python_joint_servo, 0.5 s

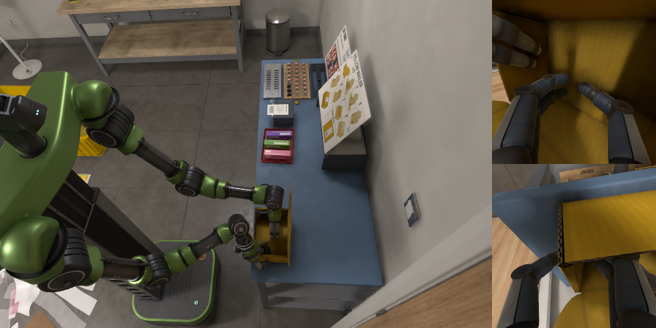R joints -32 12 82 -44 -95 -49, 572 -38 836, 46 5 -89, 3 100 7, 19, tips 0 -17 143, 12 21 146, -12 18 147. L joints -9 25 65 -4 -90 -82, 608 65 825, -1 -59 -81, 2 81 -59, 14, tips 0 15 144, 12 -16 146, -12 -16 146. Torso joints 667. Base. Camera 620 -424 2155, -10 54 -83, 100 4 -9
right.servo_j([-0.554, 0.217, 1.428, -0.762, -1.663, -0.860])
right.gripper.move(0.019)
right.move_thumb(0.000, -0.017, 0.143)
right.move_index(0.012, 0.021, 0.146)
right.move_middle(-0.012, 0.018, 0.147)
left.servo_j([-0.153, 0.437, 1.131, -0.067, -1.572, -1.434])
left.gripper.move(0.014)
left.move_thumb(0.000, 0.015, 0.144)
left.move_index(0.012, -0.016, 0.146)
left.move_middle(-0.012, -0.016, 0.146)
torso.move(0.667)
base.move(0.000, 0.000, 0.000)

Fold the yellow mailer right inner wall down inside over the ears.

right.servo_j([-0.507, 0.186, 1.492, -0.670, -1.624, -0.875])
right.gripper.move(0.003)
right.move_thumb(0.000, -0.007, 0.139)
right.move_index(0.012, 0.008, 0.142)
right.move_middle(-0.012, -0.003, 0.140)
left.servo_j([-0.152, 0.437, 1.099, -0.071, -1.550, -1.433])
left.gripper.move(0.048)
left.move_thumb(0.000, 0.048, 0.149)
